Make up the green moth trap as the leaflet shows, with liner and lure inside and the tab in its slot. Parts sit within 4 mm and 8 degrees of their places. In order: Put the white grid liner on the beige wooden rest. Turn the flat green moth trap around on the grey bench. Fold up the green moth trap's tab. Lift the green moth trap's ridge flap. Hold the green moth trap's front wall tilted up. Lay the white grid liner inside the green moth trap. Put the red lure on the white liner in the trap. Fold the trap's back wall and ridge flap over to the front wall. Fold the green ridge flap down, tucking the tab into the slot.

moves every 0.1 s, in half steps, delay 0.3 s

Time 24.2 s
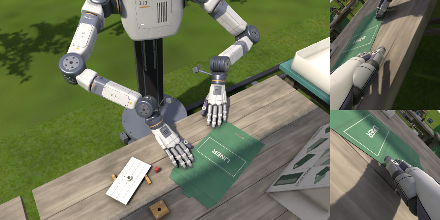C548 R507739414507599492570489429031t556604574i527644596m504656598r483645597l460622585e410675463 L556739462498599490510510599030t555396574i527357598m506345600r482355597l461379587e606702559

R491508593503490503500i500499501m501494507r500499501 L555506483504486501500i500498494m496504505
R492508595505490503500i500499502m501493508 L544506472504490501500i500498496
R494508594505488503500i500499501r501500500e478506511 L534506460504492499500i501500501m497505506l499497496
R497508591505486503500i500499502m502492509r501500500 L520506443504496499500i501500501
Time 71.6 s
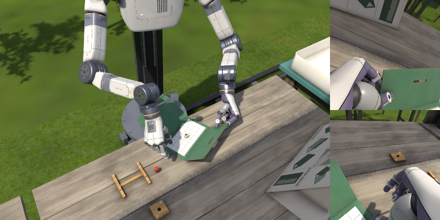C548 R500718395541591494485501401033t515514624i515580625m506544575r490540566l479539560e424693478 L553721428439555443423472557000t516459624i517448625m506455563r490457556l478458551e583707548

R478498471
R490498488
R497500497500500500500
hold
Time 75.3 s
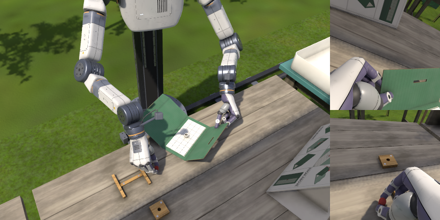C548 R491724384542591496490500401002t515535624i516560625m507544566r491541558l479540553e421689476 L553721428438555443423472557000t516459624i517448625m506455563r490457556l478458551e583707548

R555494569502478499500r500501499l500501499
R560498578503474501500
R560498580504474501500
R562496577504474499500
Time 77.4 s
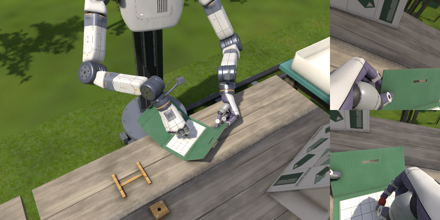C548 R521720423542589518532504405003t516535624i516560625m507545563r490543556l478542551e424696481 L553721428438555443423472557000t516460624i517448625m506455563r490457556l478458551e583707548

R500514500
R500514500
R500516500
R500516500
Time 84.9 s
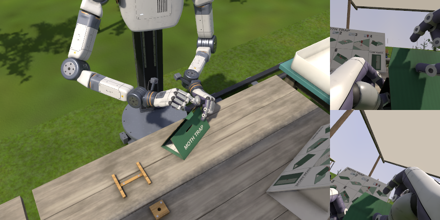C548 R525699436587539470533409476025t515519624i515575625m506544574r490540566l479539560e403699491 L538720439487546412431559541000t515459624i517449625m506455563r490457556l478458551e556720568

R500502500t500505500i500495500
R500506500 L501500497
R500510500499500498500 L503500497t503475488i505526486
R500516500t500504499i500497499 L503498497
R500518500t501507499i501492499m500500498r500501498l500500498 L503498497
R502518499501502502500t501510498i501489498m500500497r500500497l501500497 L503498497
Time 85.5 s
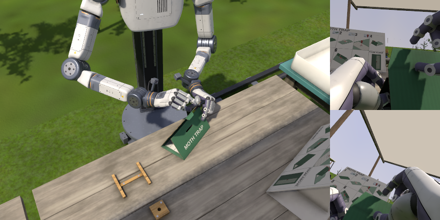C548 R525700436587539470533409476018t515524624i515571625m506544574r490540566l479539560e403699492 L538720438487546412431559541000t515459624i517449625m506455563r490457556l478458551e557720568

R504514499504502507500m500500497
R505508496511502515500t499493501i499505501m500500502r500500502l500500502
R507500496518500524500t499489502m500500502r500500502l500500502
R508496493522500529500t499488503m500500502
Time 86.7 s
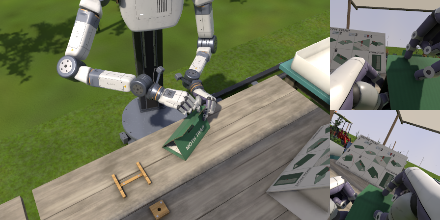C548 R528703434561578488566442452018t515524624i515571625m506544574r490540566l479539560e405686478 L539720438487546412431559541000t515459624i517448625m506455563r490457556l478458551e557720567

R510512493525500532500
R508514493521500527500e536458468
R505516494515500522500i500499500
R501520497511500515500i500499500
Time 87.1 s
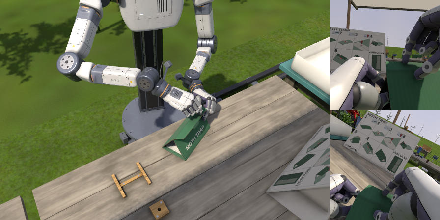C548 R529705433542591502576466445018t515524624i515571625m506544574r490540566l479539560e411676469 L539720438487546412431559541000t515459624i517448625m506455563r490457556l478458551e557720568

R500518500507500510500
R498516501
R498512501i499498500
hold
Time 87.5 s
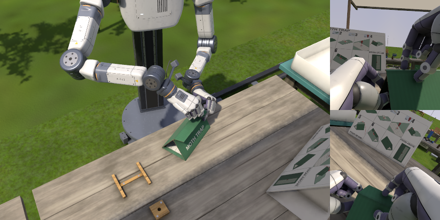C548 R529707433531595509579480442018t515524624i515571625m506544574r490540566l479539560e415672466 L539720438487546412431559541000t515459624i517448625m506455563r490457556l478458551e557720568

Ri500497500
hold
hold
R499506498500500500500
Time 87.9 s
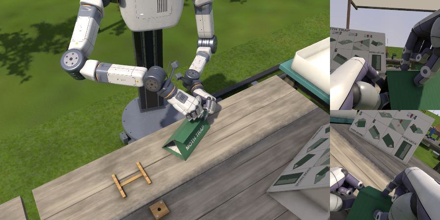C548 R529708433531595510579480442018t515524624i515570626m506544574r490540566l479539560e415672466 L539720438487546412431559541000t515459624i517448625m506455563r490457556l478458551e557720568

R497508499499498498500
R498510501i500497500
R496512501499496498500i500497499 Lt504475488i505526486
R494512502497496497500i500496499
R492514502496498495500
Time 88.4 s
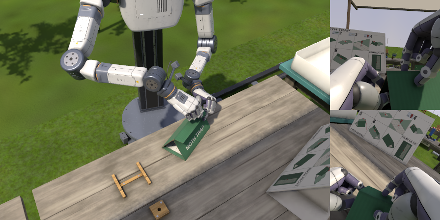C548 R528708433531595510580480443018t515524624i515570626m506544574r490540566l479539560e415672466 L539720438487546412431559541000t515459624i517448625m506455563r490457556l478458551e557720568

R494514502496500495500
R494514502
R496514501500500500500i500495499
R498516501503500503500
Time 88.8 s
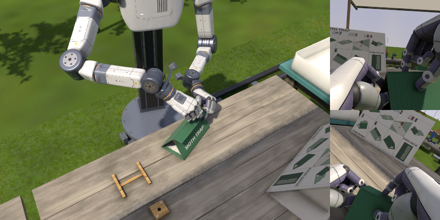C548 R528709433533594509580477445018t515524624i515571626m506544574r490540566l479539560e413673467 L539719438487546412431559541000t516459624i517448625m506455563r490457556l478458551e557720568

R500516500504500507500
R500514500507500508500
R500514500507500508500i500495500
hold
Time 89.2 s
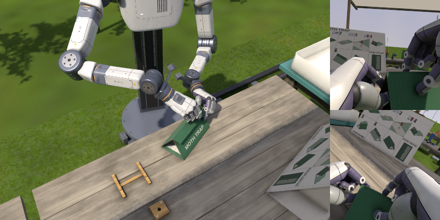C548 R527711434533594509580477445017t515524624i515570625m506544574r490540566l479539560e413674467 L539719438487546412431559541000t516459624i517448625m506455563r490457556l478458551e557720568

R500510500501500504500
hold
hold
R498508501 Lt503481492i504520491
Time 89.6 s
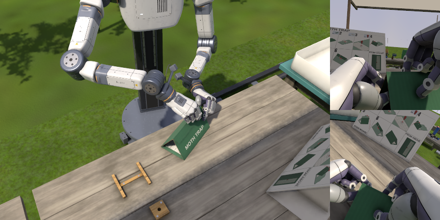C548 R527712434529595512581482444017t515524624i515570626m506544574r490540566l479539560e415673467 L539719438487546412431559541000t516459624i517448625m506455563r490457556l478458551e557720568

Lt501493498i501507498
Ri501494499 Lt500501500i500499500
Lt500503500i500497500
L501502497t500505500i500495500
Ri501495499 Lt499517500i499482499m500502503r500502504l500502504
Lt499523500i498477500m500501503r500501503l500501503
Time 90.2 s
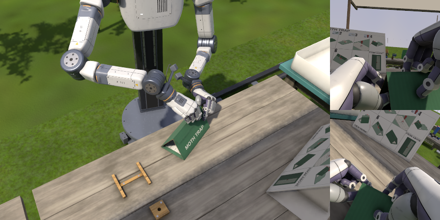C548 R527712434528595511581482444017t515524624i515569626m506544574r490540566l479539560e415673467 L539719438487546412431559541000t516461624i517447626m506455563r490457556l478458551e557720568

Lt500517500i499482500m500501507r500502507l501502506
Lt500508500m500500506r500501504l501501502
Ri500496499 Li500498500m500500506r500500504l500500502
Rm500500501 Lm500500505r500500502l500500502
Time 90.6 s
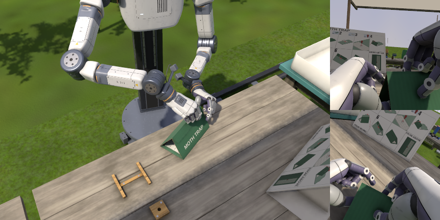C548 R527712434528595512581483444017t515524625i516569625m506543574r490540566l479539560e415673467 L539720438487546412431559541025t515481624i515425625m506456566r490458560l478460554e557720568

Lr500500502
Ri500496499 Lr500500502
Lr500500502l500500502
L501500502
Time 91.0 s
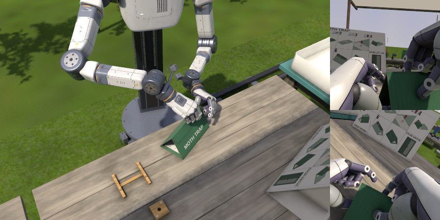C548 R527712434528595512581483444017t515524625i515569625m506543574r490540566l479539560e415673467 L539720438487546412431559541028t515483624i515423625m506456573r490459564l478460557e557720568

L507500510r500501501l501500501
Ri500497500 L517498522
L527496533
L535494544
Rm500501501 L547486550e545484551
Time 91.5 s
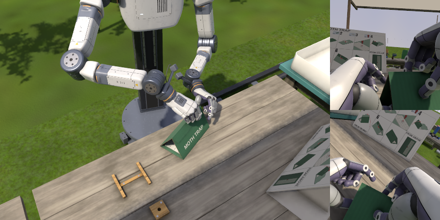C548 R527712434528595512581483444017t515524625i515569625m506543574r490540566l479539560e415673467 L540720439487546412431559541028t515483624i515423625m506456574r490459566l478460559e557720568

Rt500501499 L558480551e556478552
Ri499497499 L555480543
L541486531501500502500
Rt500501500 L522492516
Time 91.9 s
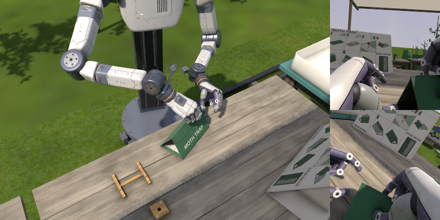C548 R527712434528595512581483444017t515524624i515569625m506544574r490540566l479539560e415673467 L549717450487546412431559541028t515483624i515423625m506456574r490460566l479460559e567716580

Ri500498500 L508496504
Rt500504499i501495499m500500499r500500499l500500499
Rt500506499i501493499m500500497r500500497l500500497
hold
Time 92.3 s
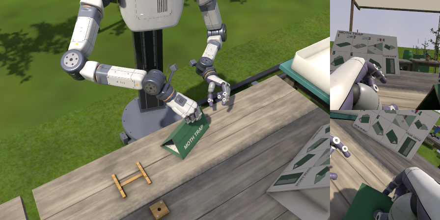C548 R527712434528595512581483444017t515525624i514569625m506544574r490540566l479539560e415673467 L555715454487546412430558542028t515483624i515423625m506456574r490460566l479460559e571714584

Rt500502500i500497500m500500499r500500499l501500500
R499504498t500499500i500501500m500500502r500500502l500500502
R499498498t500497500i500503500
R499486498t500495500i500504500
R500470500t500489500i500511500
R500452500t500487500i500513500
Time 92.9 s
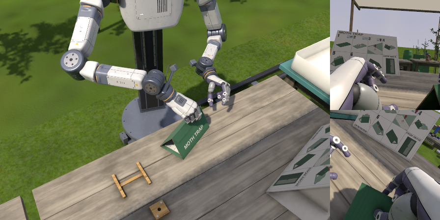C548 R527712434528595512581483444017t515525624i515570625m507544573r490540565l478539559e415673467 L555715454487546412430558542028t515483624i515423625m506456574r490460566l479460559e571714584

R489446497i500510500l501500500
R471444494
R448446493t500497500r500500501
R432446490e440466504
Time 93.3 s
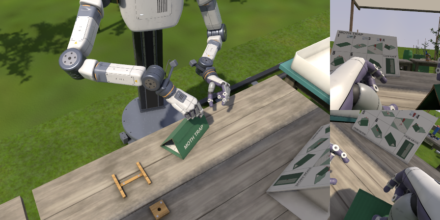C548 R526704434528595512581483444037t515512624i515583625m506544574r490540565l478539559e414670465 L555715454487546412430558542028t515483624i515423625m506456574r490460566l479460559e571714584

R432454490e442468508
R443464491
R465478494
hold
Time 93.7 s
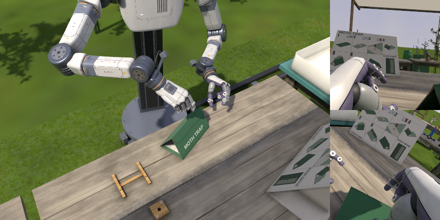C548 R514694432528595511581482444040t515509624i515584625m506544574r490540566l479539559e403664466 L555715454487546412430558542028t515483624i515423625m506456574r490460566l479460559e571714584

hold
hold
hold
hold
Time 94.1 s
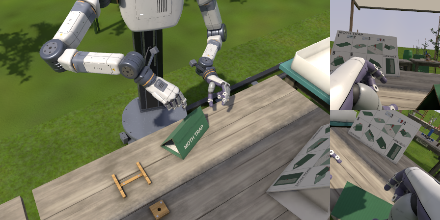C548 R510691431528595512581483444040t515509624i515584625m506544574r490540566l479539559e399662467 L555715454487546412430558542028t515483624i515423625m506456574r490460566l479460559e571714584

hold
R500500500
hold
hold
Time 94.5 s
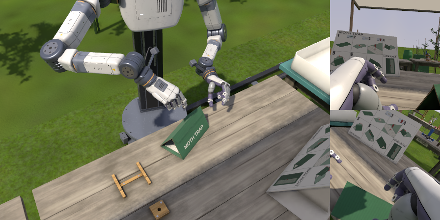C548 R510691431528595512581483444040t515509624i515584625m506544574r490540566l479539559e399662467 L555715454487546412430558542028t515483624i515423625m506456574r490460566l479460559e571714584

hold
hold
hold
hold
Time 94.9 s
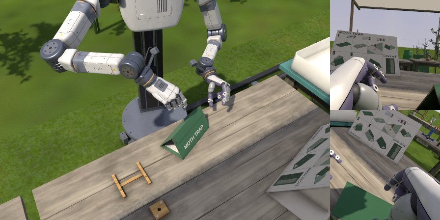C548 R510691431528595512581483444040t515509624i515584625m506544574r490540566l479539559e399662467 L555715454487546412430558542028t515483624i515423625m506456574r490460566l479460559e571714584

done
